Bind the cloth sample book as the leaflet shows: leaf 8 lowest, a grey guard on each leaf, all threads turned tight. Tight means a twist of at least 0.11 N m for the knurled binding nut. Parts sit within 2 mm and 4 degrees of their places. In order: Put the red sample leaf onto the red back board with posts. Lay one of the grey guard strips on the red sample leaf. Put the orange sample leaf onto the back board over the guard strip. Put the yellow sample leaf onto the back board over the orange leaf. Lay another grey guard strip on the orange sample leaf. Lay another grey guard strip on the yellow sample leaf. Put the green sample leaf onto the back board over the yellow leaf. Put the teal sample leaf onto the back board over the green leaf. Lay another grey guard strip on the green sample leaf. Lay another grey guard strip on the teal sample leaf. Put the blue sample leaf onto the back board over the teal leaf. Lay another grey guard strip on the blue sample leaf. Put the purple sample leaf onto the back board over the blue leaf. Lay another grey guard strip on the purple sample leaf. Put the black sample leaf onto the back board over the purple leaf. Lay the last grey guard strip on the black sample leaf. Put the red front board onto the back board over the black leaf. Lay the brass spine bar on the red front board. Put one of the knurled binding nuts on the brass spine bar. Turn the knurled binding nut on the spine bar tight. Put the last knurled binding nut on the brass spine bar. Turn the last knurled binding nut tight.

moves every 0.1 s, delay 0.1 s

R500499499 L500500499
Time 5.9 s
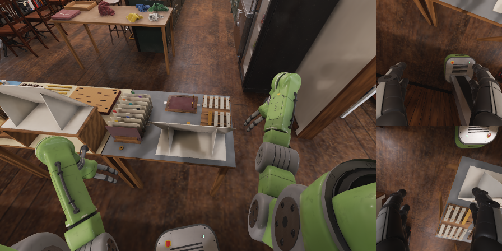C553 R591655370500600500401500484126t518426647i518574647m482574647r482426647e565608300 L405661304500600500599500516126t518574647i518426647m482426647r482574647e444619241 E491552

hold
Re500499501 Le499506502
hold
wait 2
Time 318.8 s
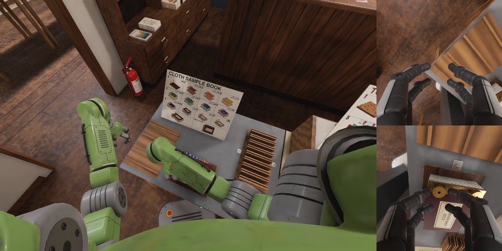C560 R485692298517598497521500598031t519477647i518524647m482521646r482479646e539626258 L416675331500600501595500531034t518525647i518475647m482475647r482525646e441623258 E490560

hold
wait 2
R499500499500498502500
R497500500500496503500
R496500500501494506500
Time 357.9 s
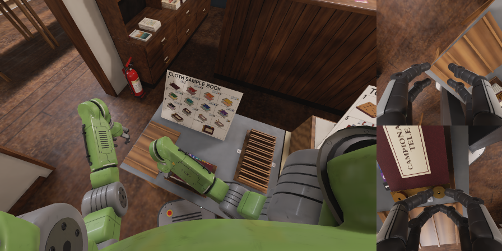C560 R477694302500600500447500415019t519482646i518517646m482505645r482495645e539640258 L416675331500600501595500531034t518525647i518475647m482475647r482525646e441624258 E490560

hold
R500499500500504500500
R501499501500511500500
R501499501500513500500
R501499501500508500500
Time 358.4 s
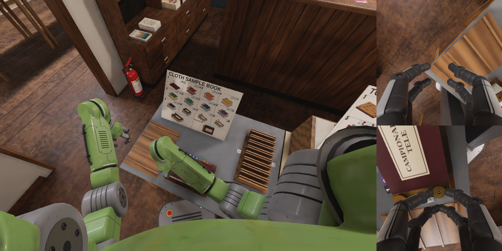C560 R477694302500600500437500422019t518483646i518517646m482505645r482495645e539640258 L416675331500600501595500531034t518525647i518475647m482475647r482525646e441624258 E490560

R500499500
hold
hold
R501499500500505500500
R502499500500512500500
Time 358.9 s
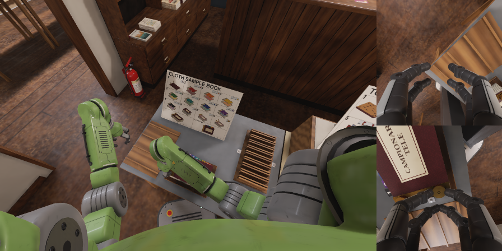C560 R477694302500600500436500424019t518483646i518517646m482505645r482495645e539640258 L416675331500600501595500531034t518525647i518475647m482475647r482525646e441624258 E490560

R502499501500513500500
R501499500500508500500
hold
hold
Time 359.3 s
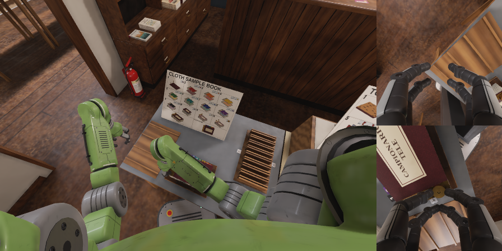C560 R477694303500600500426500433019t518483646i518517646m482505645r482495645e539640258 L416675331500600501595500531034t518525647i518475647m482475647r482525646e441624258 E490560

R501499499500502500500
R502499500500509500500
R502499500500514500500
R502499500500512500500
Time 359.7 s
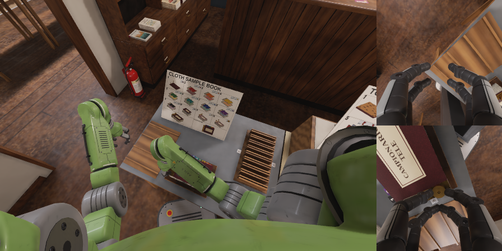C560 R478694303500600500421500438019t518483646i518517646m482505645r482495645e540640258 L416675331500600501595500531034t518525647i518475647m482475647r482525646e441624258 E490560

hold
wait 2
Rt501512496i500482493m500484492r500516492
Rt500501500i500499500m500499500r500501500
Rt500499500i500501500m500501500r500499500
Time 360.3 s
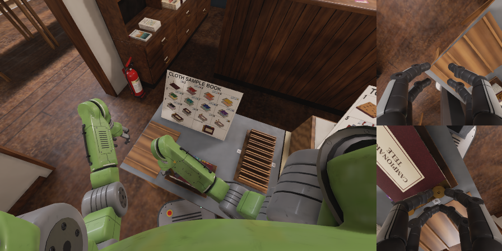C560 R478694303500600500417500444022t517480647i518519646m482507646r482494646e540640258 L416675331500600501595500531034t518525647i518475647m482475647r482525646e441624258 E490560

Rt500499500i500501500m500501500r500499500
Rt500499499i500501499m500501499r500499499
Rt500498499i500502499m500502499r500498499
Rt501492500i500508500m500512500r500488500
Rt501492500m500516501r500484501
Rt501495501i500505501r500486502
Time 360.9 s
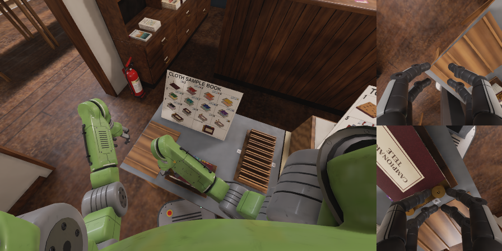C560 R478694303500600500417500445036t518473646i518525646m482516646r482484645e540640258 L416675331500600501595500531034t518525647i518475647m482475647r482525646e441624258 E490560

Rt500500501i500500501m500508501r500491501
Rt500503501
Rt500503500
Rm500501500
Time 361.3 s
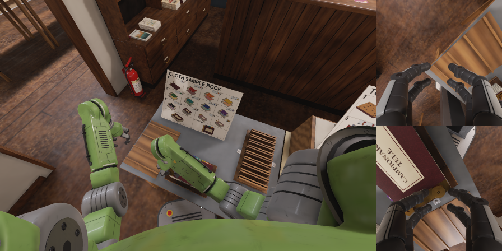C560 R478694303500600500417500445034t518475647i518525647m482524646r482475646e540640258 L416675331500600501595500531034t518525647i518475647m482475647r482525646e441624258 E490560

Rm500501500
hold
R501496499t500495500i500505500m500506500r500495500e499507501 Le500506501
R501489499t500489500i500511500m500511500r500489500e498506501
R502481501t500485500i500516500m500516500r500484500e498501502
R504474503t500487500i500514500m500514500r500486500
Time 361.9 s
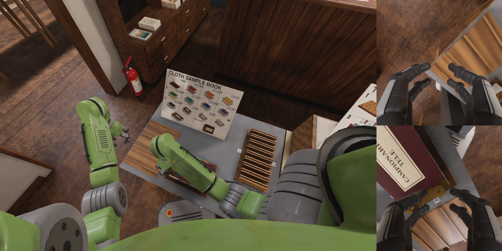C560 R478688303500600500417500445054t518465647i518534647m482534647r482466647e539640258 L416674331500600501595500531034t518525647i518475647m482475647r482525646e441623258 E490560

R513475508500501500500m500509500
R525479515500503500500
R535483522500504499500
R540485526500504499500
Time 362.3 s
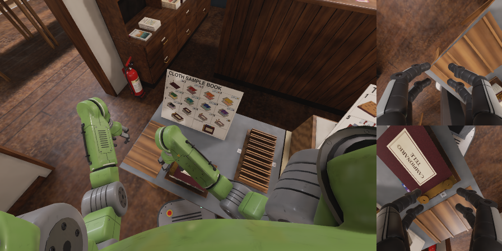C560 R487679309499600500415499447070t518457647i518543647m482543647r482457647e541638258 L416674331500600501595500531034t518525647i518475647m482475647r482525646e441623258 E490560

R542486527500503499500
R542487527500503499500
R542488526
R543489525501500499500
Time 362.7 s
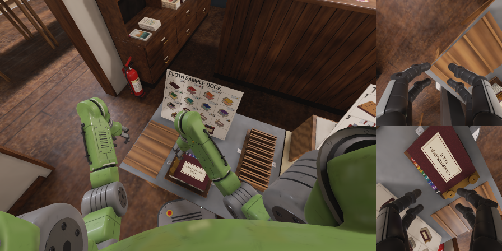C560 R503674320499600499413499451070t518457647i518543647m482543647r482457647e543635258 L416674331500600501595500531034t518525647i518475647m482475647r482525646e441623258 E490560

R544489525501498499500
R544490525500497499500
R544490525500496499500
R544490525501496499500
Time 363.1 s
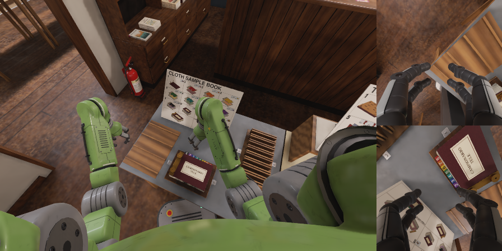C560 R521670331499600499415499447070t518457647i518543647m482543647r482457647e543632261 L416674331500600501595500531034t518525647i518475647m482475647r482525646e441623258 E490560

R540490523501497499500
R532492518501498499500
R520495511
R509498504500499499500
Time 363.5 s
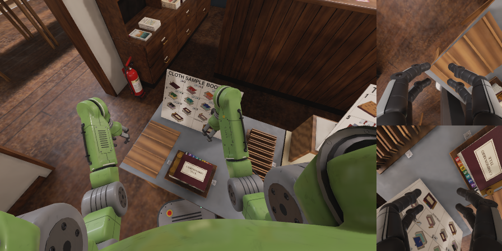C560 R534667338499600500417499445070t518457647i518543647m482543647r482457647e544629266 L416674331500600501595500531034t518525647i518475647m482475647r482525646e441623258 E490560

hold
hold
hold
hold
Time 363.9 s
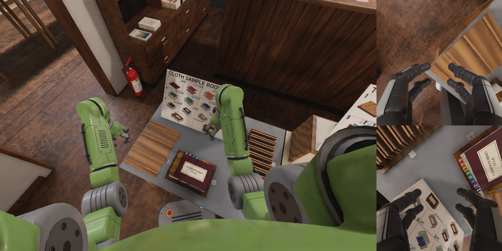C560 R535667339500600500417500444070t518457647i518543647m482543647r482457647e544629266 L416674331500600501595500531034t518525647i518475647m482475647r482525646e441623258 E490560

hold
hold
hold
R500499499
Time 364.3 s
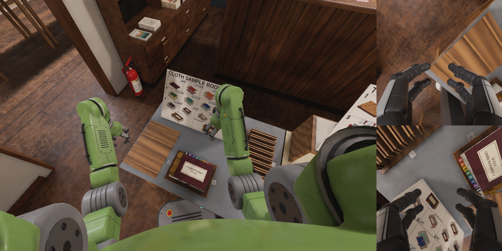C560 R535667339500600500417500444070t518457647i518543647m482543647r482457647e544629266 L416674331500600501595500531034t518525647i518475647m482475647r482525646e441623258 E490560

hold
hold
hold
hold
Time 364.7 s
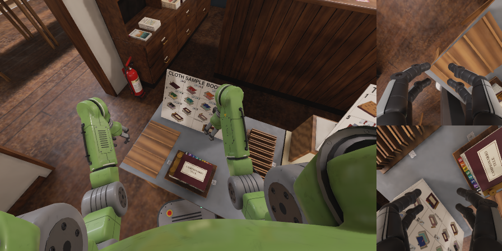C560 R535667339500600500417500444070t518457647i518543647m482543647r482457647e544629266 L416674331500600501595500531034t518525647i518475647m482475647r482525646e441623258 E490560

done
